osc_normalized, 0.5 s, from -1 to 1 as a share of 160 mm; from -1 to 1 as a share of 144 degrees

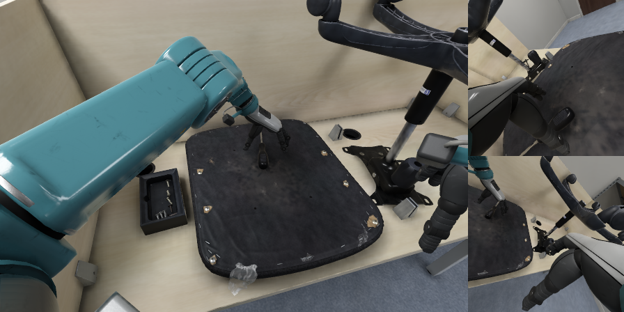R 427 -85 345, 0 0 -100, 100 0 0, 96, tips 15 -12 123, 21 106 124, 4 106 125. L 646 230 137, 0 0 -100, -47 88 0, 96, tips 15 12 123, 21 -105 124, 4 -100 125. Camera 147 42 596, 62 37 -69, 51 -86 0

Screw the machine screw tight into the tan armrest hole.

[0.000, 0.000, 0.000, 0.000, 0.000, 0.000, -1.00, 0.000, 0.000, 0.000, 0.000, 0.000, 0.000, 0.000, 0.000, 0.000, -0.001, 0.002, -0.119, 0.000, 0.000, 0.000, -0.68, -0.001, -0.071, 0.004, -0.001, 0.080, 0.002, 0.000, 0.071, 0.001]
